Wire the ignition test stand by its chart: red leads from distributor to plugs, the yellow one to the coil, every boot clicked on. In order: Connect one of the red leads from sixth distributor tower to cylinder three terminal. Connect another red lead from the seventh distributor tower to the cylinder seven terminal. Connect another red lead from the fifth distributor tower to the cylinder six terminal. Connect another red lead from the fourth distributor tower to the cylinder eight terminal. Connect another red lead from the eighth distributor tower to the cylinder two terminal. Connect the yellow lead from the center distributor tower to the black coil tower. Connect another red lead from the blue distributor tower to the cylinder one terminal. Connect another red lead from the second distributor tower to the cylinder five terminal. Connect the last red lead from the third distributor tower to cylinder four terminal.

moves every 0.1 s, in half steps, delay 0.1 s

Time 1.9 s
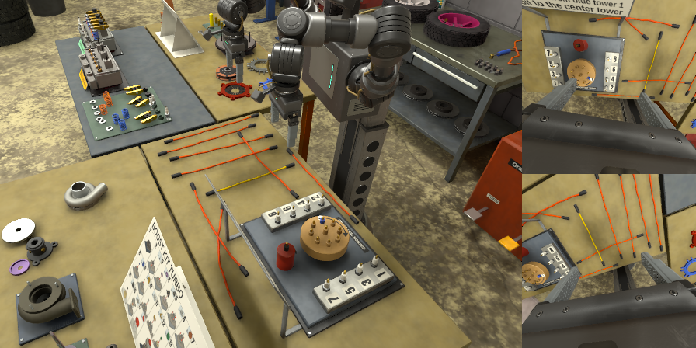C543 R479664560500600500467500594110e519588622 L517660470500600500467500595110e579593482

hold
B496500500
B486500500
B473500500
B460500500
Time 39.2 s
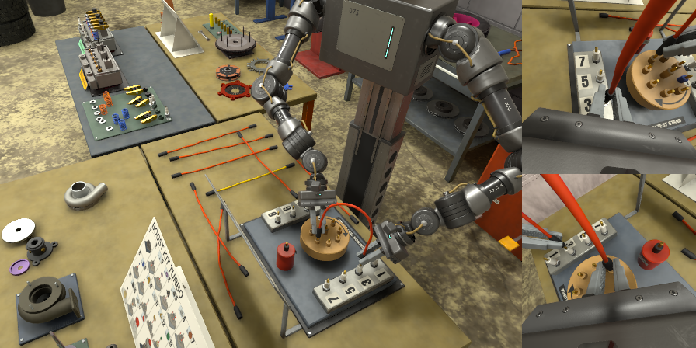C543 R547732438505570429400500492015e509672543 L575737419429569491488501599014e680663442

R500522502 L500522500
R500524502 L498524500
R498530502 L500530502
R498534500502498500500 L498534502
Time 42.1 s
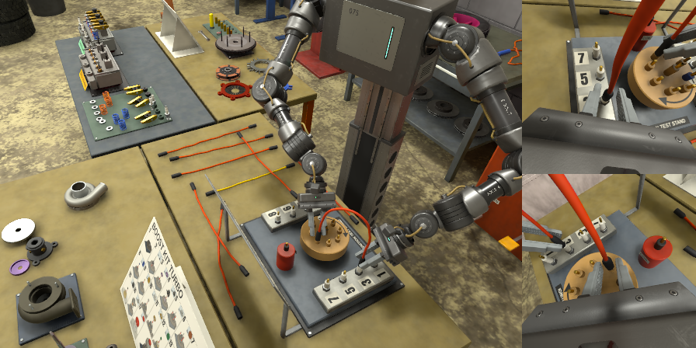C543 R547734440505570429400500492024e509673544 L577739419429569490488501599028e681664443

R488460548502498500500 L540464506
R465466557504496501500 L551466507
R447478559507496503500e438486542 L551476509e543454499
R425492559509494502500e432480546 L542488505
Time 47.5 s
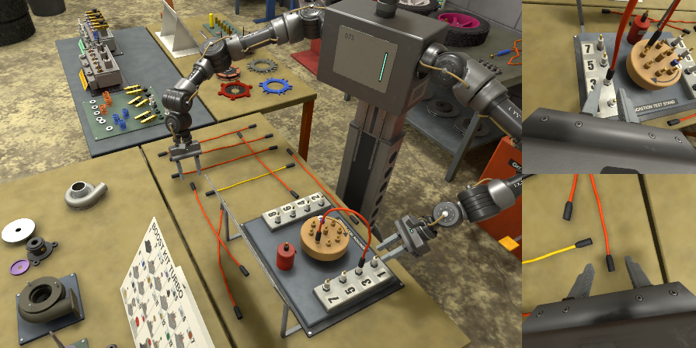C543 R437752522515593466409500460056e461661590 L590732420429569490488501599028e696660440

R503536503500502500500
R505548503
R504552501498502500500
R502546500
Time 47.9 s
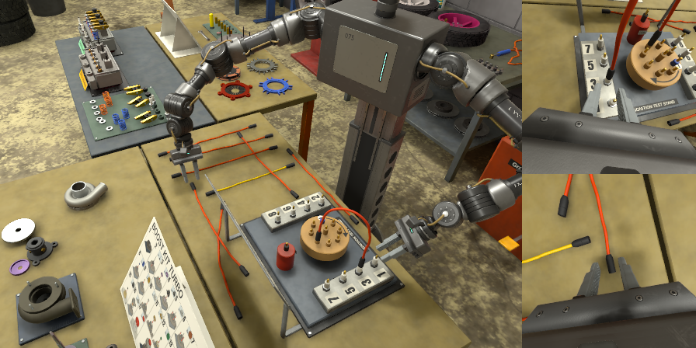C543 R438758522515593466408500460032e462665588 L590732420428569490488501599028e696660440

R500536502
R500528500
R500520502
hold
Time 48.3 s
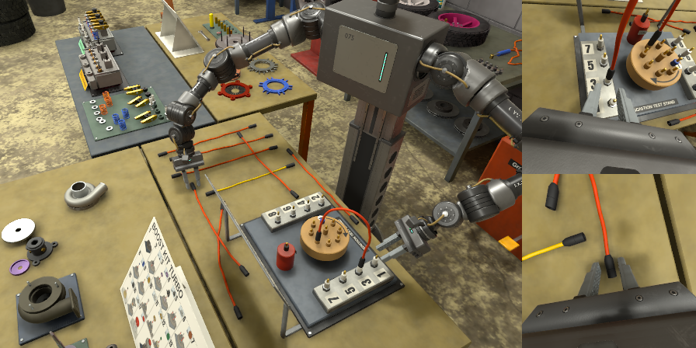C543 R438767522515592465408500461032e465670585 L590732420429569490488501599028e696660440

R500502500
R500502500500500500468
hold
hold
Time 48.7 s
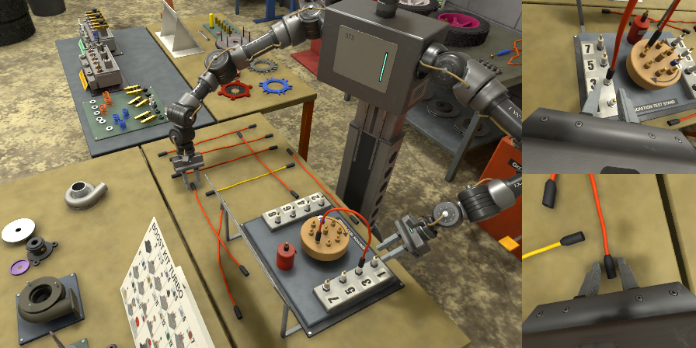C543 R438767522515592465408500461032e465670585 L590732420428569490488501599028e696660440

hold
hold
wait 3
R498498498 L498496500
R498486498e500484498 L498484500e500484500
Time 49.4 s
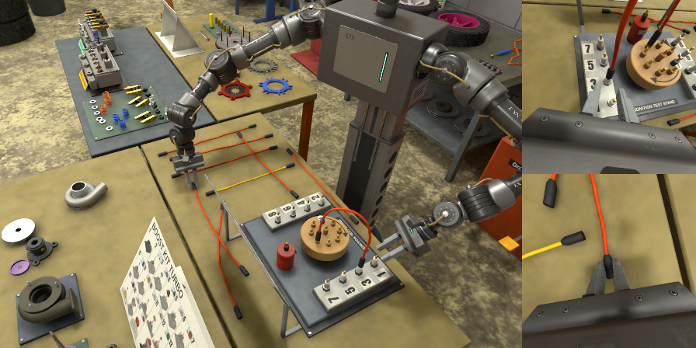C543 R438767523515593465408500461015e465670585 L590732420428569490488501599028e696660440

R498468498e500466498 L500466500e500466500
R500448500e498450500 L502450500e502452500
R502440502e497446505 L502442502e502446500
R502440500e495444505 L500442502e502446498
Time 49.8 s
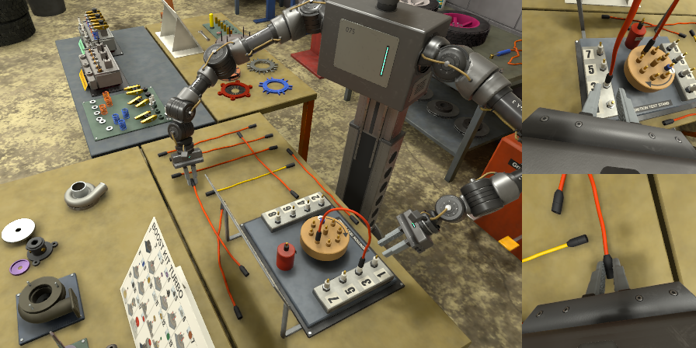C543 R438758522515592465408500461015e465661586 L590723420428569490488501599028e697652440

R500452500e498452500 L500452500e500452498
R500456500e500456500 L498456500e500456500
R500464502e503460495 L498462500e498460500
R500476500e506470490 L500476502e498472500
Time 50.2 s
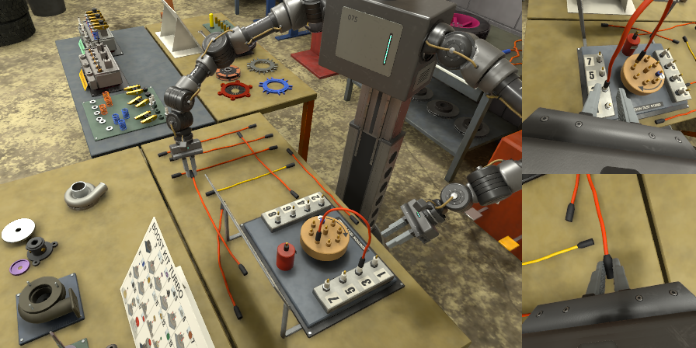C543 R438749522515592465408500461015e464654586 L590715420429569490488501599028e697644440

Re505488493
hold
hold
hold
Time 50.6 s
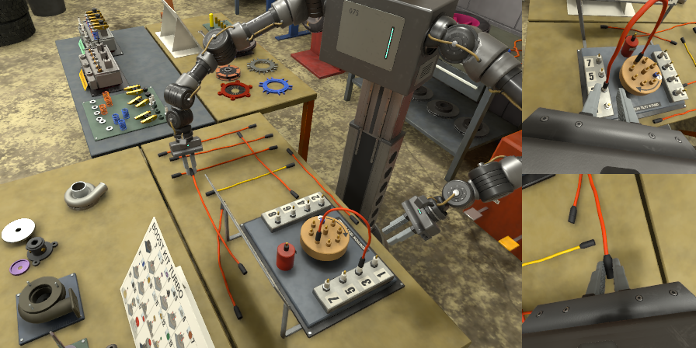C543 R438748522515593465408500461015e465650585 L590713421429569491488501599028e696641440

hold
R500492502 L500498500
R502486502
R504476501
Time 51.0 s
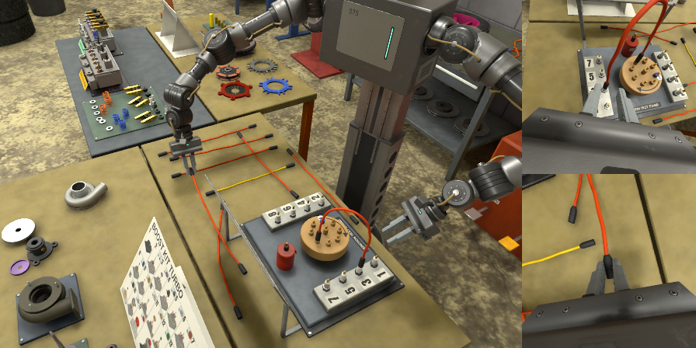C543 R438746523515593465408500461015e465650586 L590713420428569490488501599028e696641440

R506468501500498498500 L498500502
R509456504497494495500 L495498513500504500500
R515446505494492493500 L488498529500508498500
R518432506492492493500 L475498555499514494500
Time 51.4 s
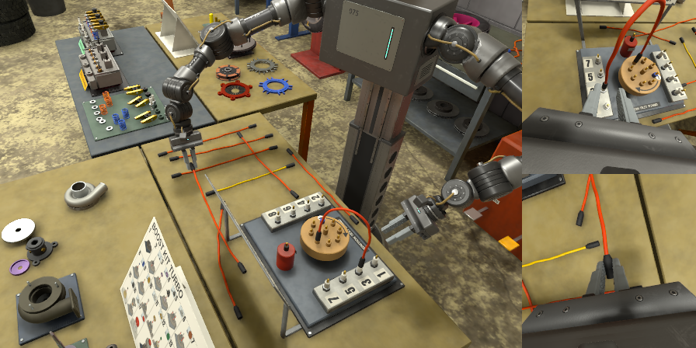C543 R439740523517592464409501458015e463647589 L589713422428569492490501599028e696641440

R522422505492490492500 L463496576498518492500
R526414507490488490500 L455494586498522492500
R530404506489486486500 L451496584499522494500
R535400509489484486500 L448498581499522494500
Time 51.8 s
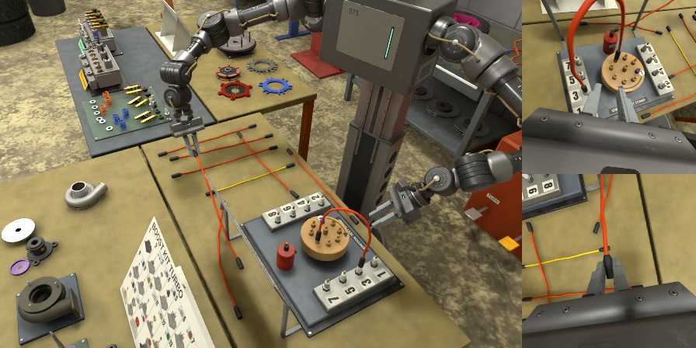C543 R444724524525588460412503452015e459640598 L582712437431573500503503600028e692646439

R537398510487482487500 L446500579501522494500
R539400512484482485500 L441504576501524494500
R539400512484482485500 L437504575499524494500
R541400511484482485500 L434508574499524494500
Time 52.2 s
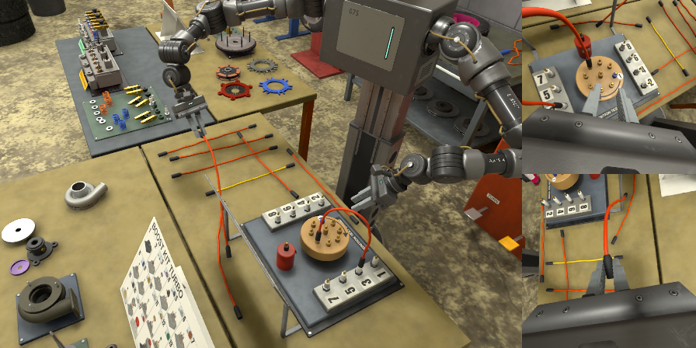C543 R451703526537582456419506442015e457632607 L571712453435575510519503598028e679655437

R544400513482482485500e496462540 L432508572501524494500
R546400513482484485500 L433512570501524496500
R548402514482484485500 L433512570499522496540
R550404516482484485500 L433512570500522498540
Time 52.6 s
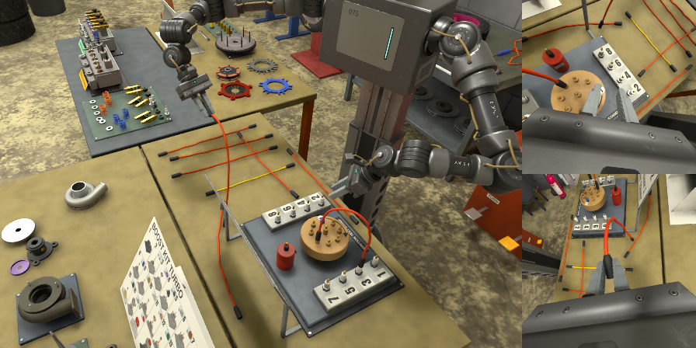C543 R461681529551571452428505431015e457624617 L555715469441578521536502593029e655666436

R550404516482486485500 L431512568502524498540
R546412514485486487500 L433514566502524498540e402518511
R542422513485488489500 L433514568502522498540e403514515
R537432510488490490500 L433512566502520498527
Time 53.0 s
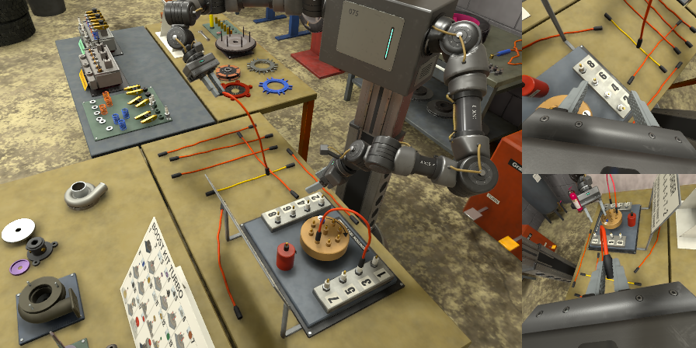C543 R470665532560563450434503425015e457621623 L543717481446578530550501587080e640670437

R533444509490492492500 L438512561502520500500
R526456509490494494500 L453510547500516500500
R522464507493496495500 L470506531500510500500
R517474504 L485502516
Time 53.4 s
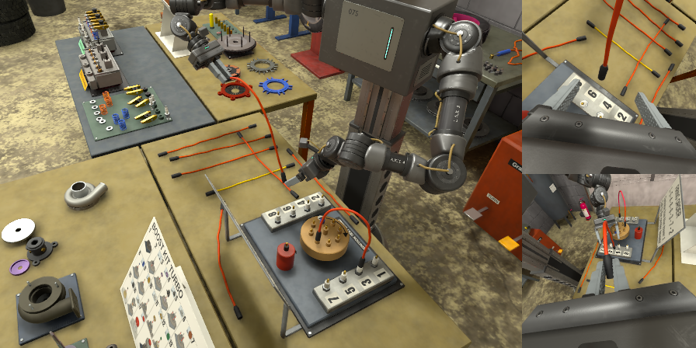C543 R476653534565556449438500421015e458619628 L531720493451579538561500580100e621673443

R513484501498498498500 L497500505500502500500
R506492501
hold
hold
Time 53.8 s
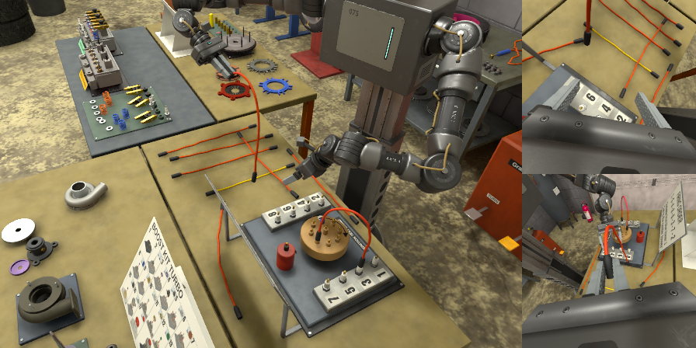C543 R478651534566555449439500421015e458619629 L531720493451579538561500579100e620673443

hold
L500500500
hold
hold
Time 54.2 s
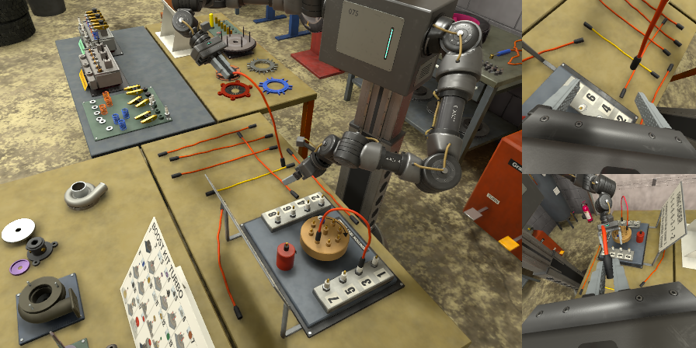C543 R478651534566555449439500421015e458618629 L530720493451579538561500579100e620673443

hold
hold
hold
hold
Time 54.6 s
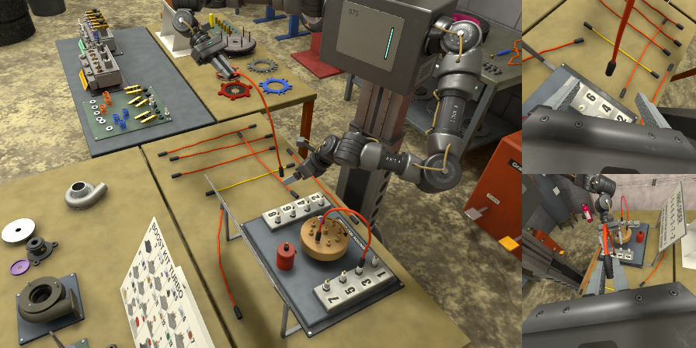C543 R478651534566555449439500421015e458618629 L530720493451579538561500579100e620673443

hold
hold
hold
hold
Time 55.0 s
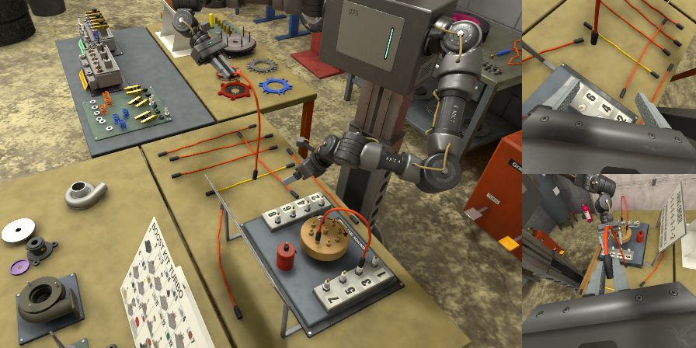C543 R478651534566555449439500421015e458618629 L531720493451579538561500579100e620673443

hold
hold
hold
hold
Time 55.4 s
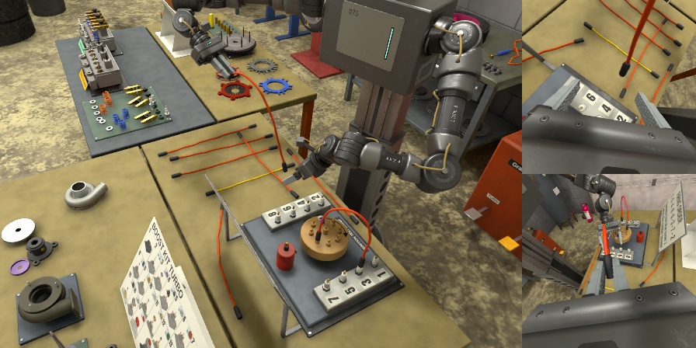C543 R478651534566555449439500421015e458618629 L530720493451579538561500579100e620673443

hold
hold
hold
hold
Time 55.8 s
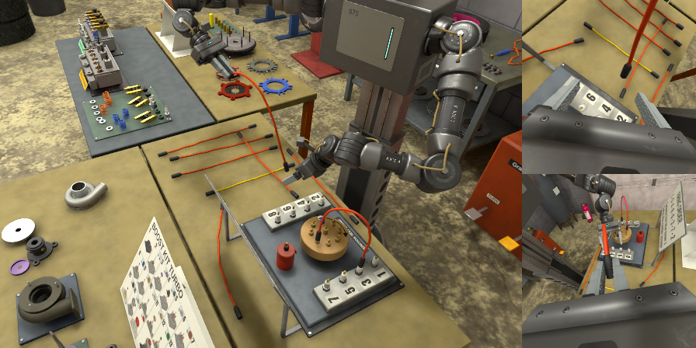C543 R478651534566555449439500421015e458618629 L530720493451579538561500579100e620673443

hold
hold
hold
hold
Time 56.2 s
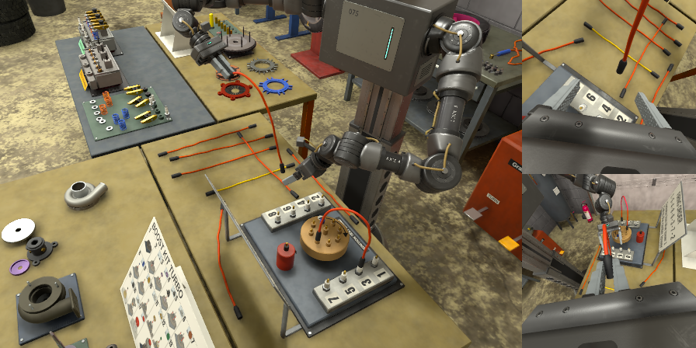C543 R478651534566555449439500421015e458618629 L530720493451579538561500579100e620673443

hold
hold
hold
hold
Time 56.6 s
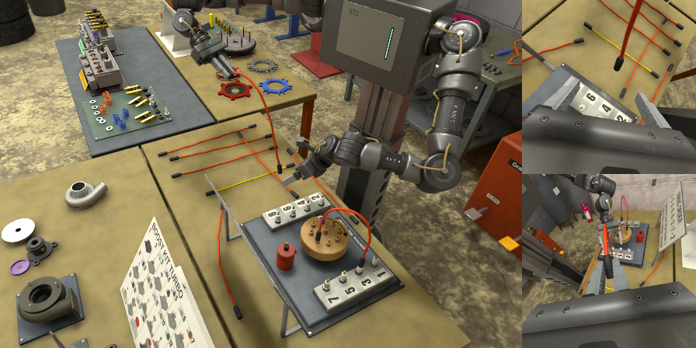C543 R478651534566555449439500421015e458618629 L530720493451579538561500579100e620673443

hold
hold
hold
hold
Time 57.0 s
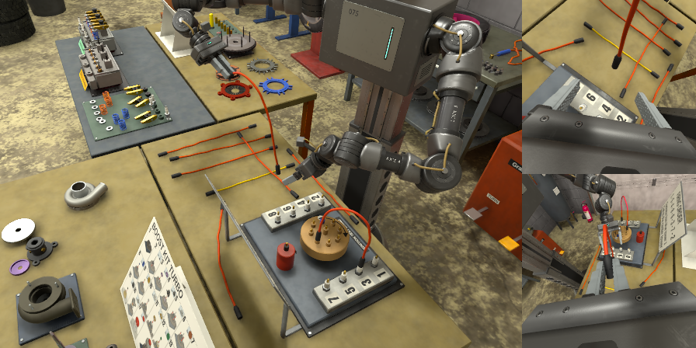C543 R478651534566555449439500421015e458618629 L530720493451579538561500579100e620673443

hold
hold
hold
hold
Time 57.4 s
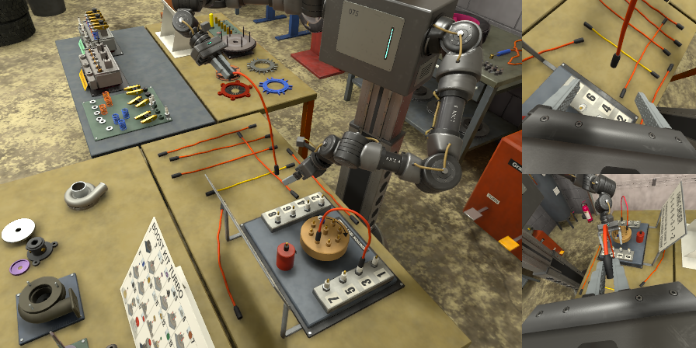C543 R478651534566555449439500421015e458618629 L530720493451579538561500579100e620673443

hold
hold
hold
hold
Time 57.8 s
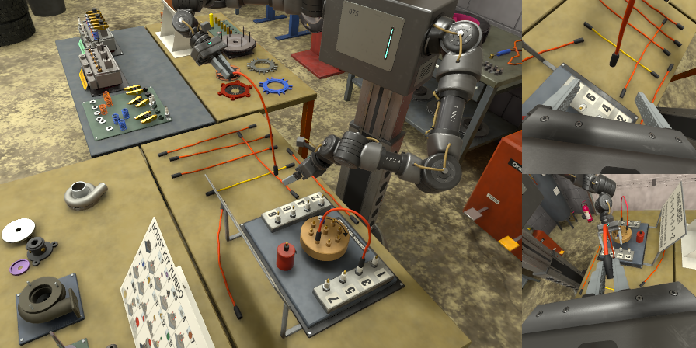C543 R478651534566555449439500421015e458618629 L530720493451579538561500579100e620673443

hold
hold
hold
hold
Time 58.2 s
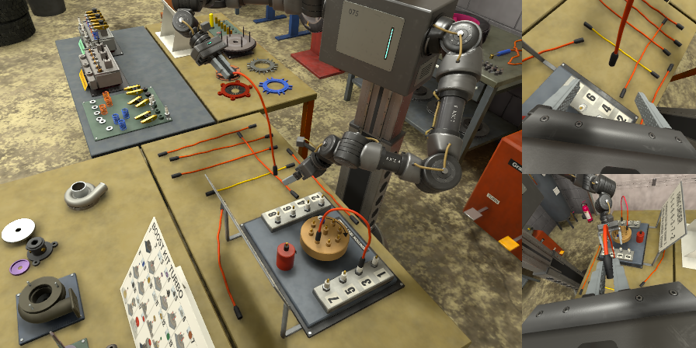C543 R478651534566555449439500421015e458618629 L530720493451579538561500579100e620673443

hold
hold
hold
hold
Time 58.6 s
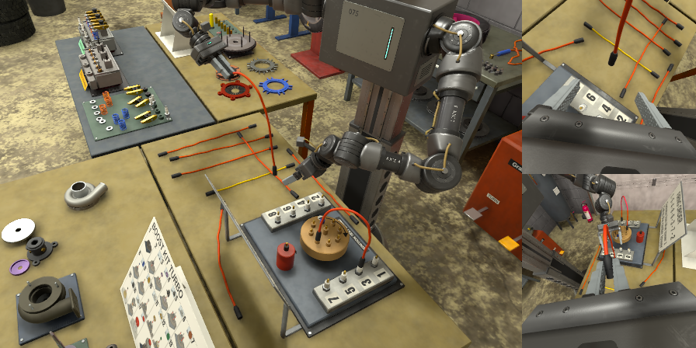C543 R478651534566555449439500421015e458618629 L530720493451579538561500579100e620673443

hold
L488510509500500498460
L473522518498500498460
L456534532497500497460
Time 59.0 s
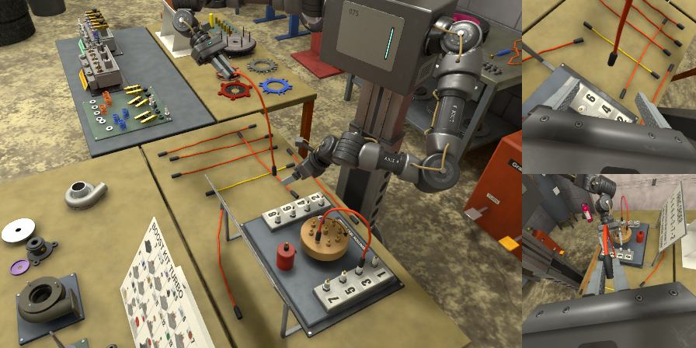C543 R478651534566555449439500421015e458618629 L528722495452579538561500579096e617674445

L445538541497500497460
L440528546498500498460
L444516543498500498473
L456506534
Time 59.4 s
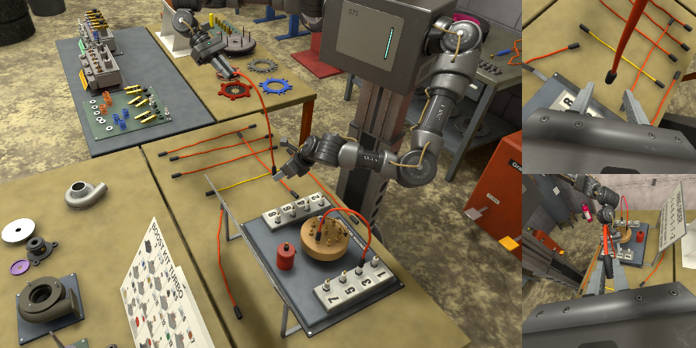C543 R478651534566555449439500421015e458618629 L518728502453580537561500579045e608676451

L472502522
L488502511
L497500503
hold
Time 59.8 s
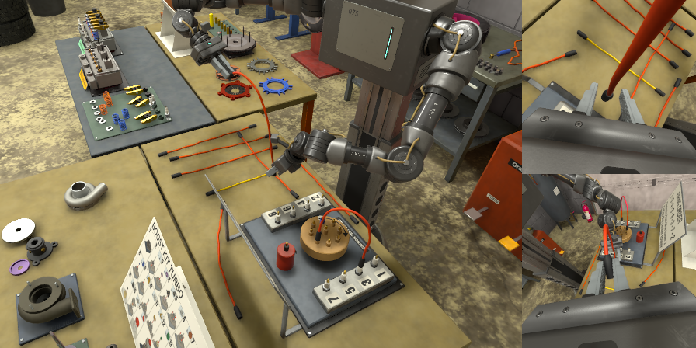C543 R478651534566555449439500421015e458618629 L513728506454581536561500579040e601676456

L500500500500500500460
L500500500
hold
hold
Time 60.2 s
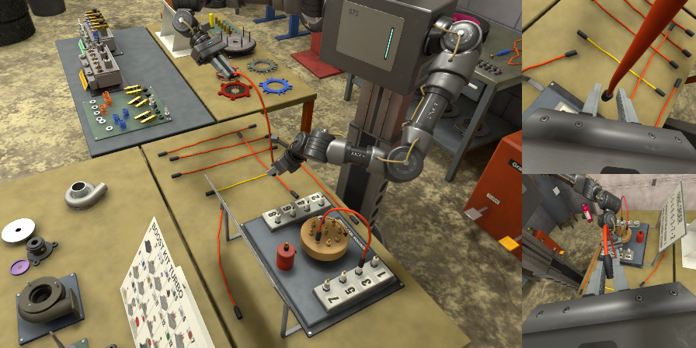C543 R478651534566555449439500421015e458618629 L513728506454581536561500579022e601676456

hold
hold
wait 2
R505510497498502498500 L503492493
R512526491497506497500 L507482484498500500500
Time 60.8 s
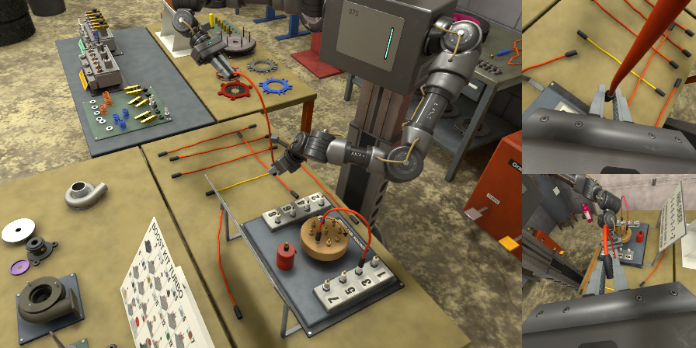C543 R478651534566555449439500421015e459619629 L513728506454581536561500579015e601676455

R523546485495510495500 L510466473
R530562479490514494500 L515452464496500499500
R534572476488516492500 L515444458496500499500
R535578474488516492500 L517442455496500499500
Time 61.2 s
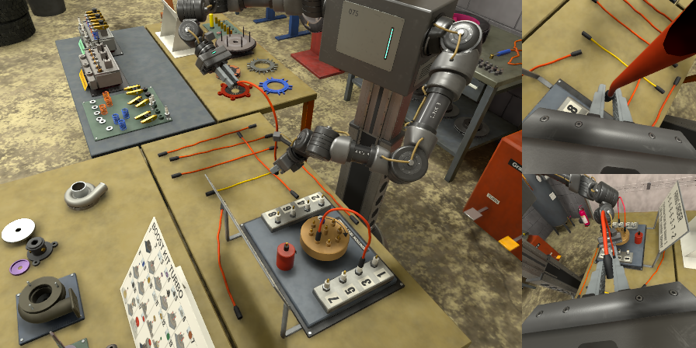C543 R482660531565551443434499425015e460625632 L515722502453581535561501579015e602673451

R535580474490516492500e514546515 L516442453496500499500
R535578474490516492500 L517444455496502499500e503444456
R535578474490518492500 L517444455495502497500e502432452
R538580475490518492500 L517442455495500497500e503422450
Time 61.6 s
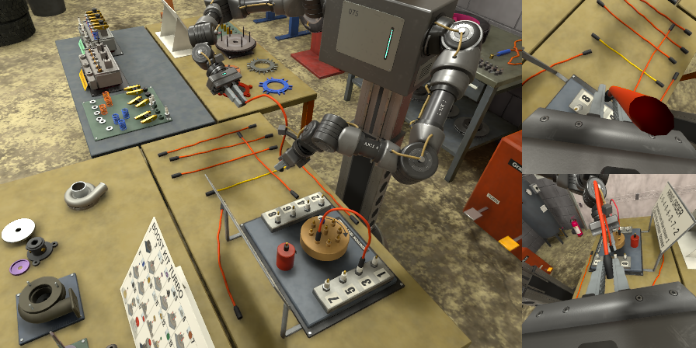C543 R488675526561543433427498432015e463634635 L518711493454583532561504579015e603664444

R538582475488518492500 L517440455495500497500e508424453
R539586473488516492500 L518438453496500499500e513420454
R537584473488516492500 L518438453496500499500e514422460
R535580474490516492500 L516442453496500499500e517420464
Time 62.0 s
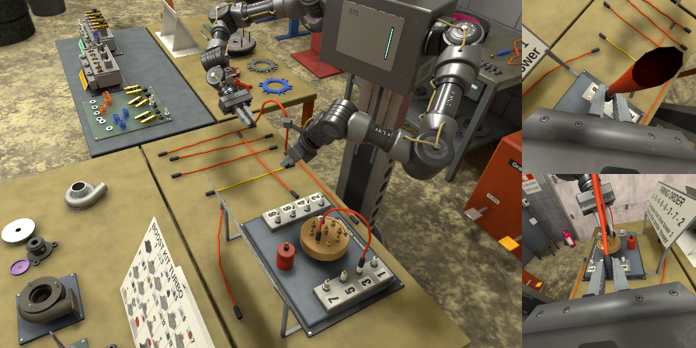C543 R496692521554534423419497442015e466647635 L521699483455584529561505579015e605649434

R536578476490516492500 L517442455496502499500e516422470
R536578476490516492500 L517442455496502499500
R536578476490516492500 L517442455495500497500e516440480
R534578476490514492500 L517442455495500497500e522430479
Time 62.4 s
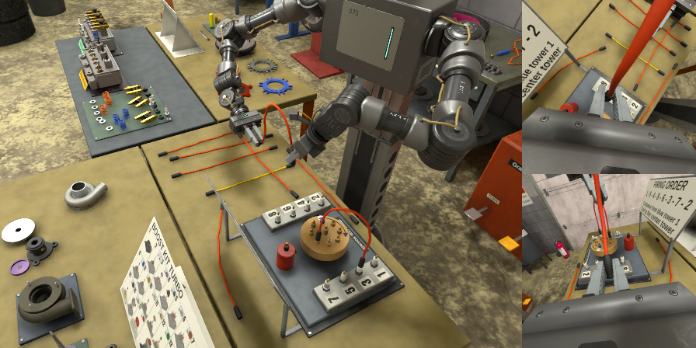C543 R503708516547525416413498451015e473661632 L525687474456585527562508578015e609634427

R534574478490514492500 L515444458496500499500e519436484
R530568479490514494500 L514450462496500499500e522450487
R523550485493510495500 L512462471e512462491
R514532491495506497500 L508474480498500500500e511470494
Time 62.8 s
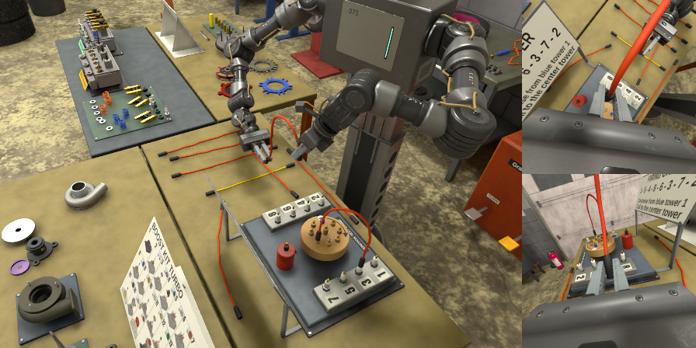C543 R510725510539515409408500460015e484678627 L528675465457587524562509578015e613620424

R507516494 Le505482497
hold
L500502500500500500500
hold
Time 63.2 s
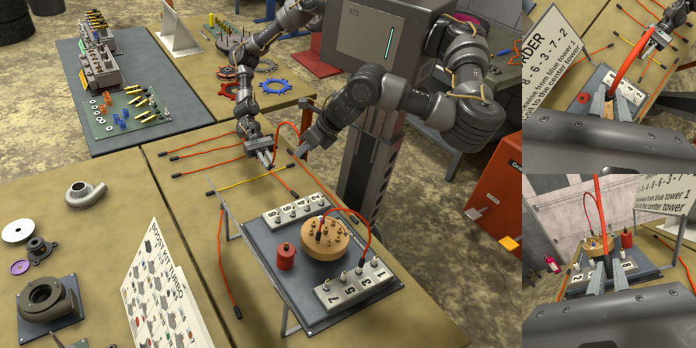C543 R512728509538513408408501462015e485680626 L529672463457587523562510578015e614617423

hold
R500498500500500500525
hold
hold
hold
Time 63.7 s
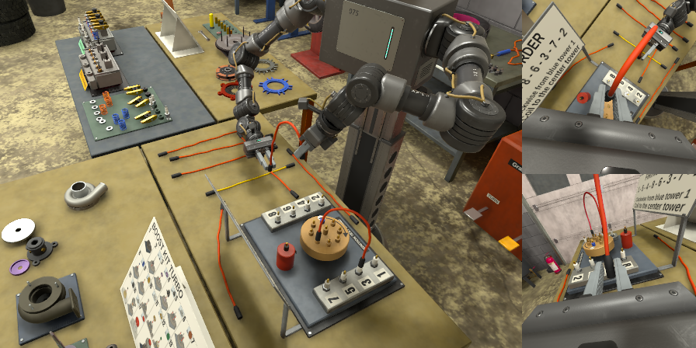C543 R512728509538513408408501462027e485680626 L529672463457587523562510578015e614617423

hold
hold
R499500504505500503540
R496496511511500506540
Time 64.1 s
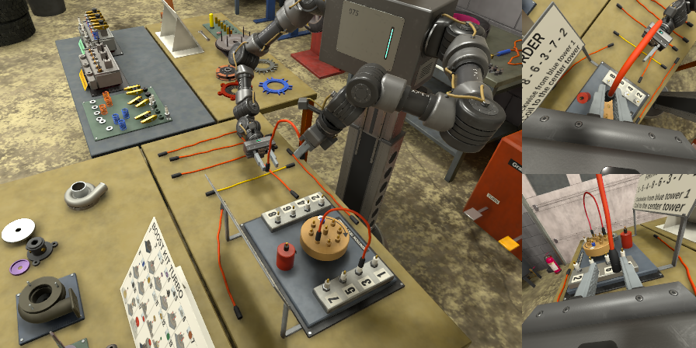C543 R512728509538513408408501462040e485680626 L529672463457587523562510578015e614617423

R490492521524500509540
R486486532538500514532
R481482543549500520500
R481480551556498523500
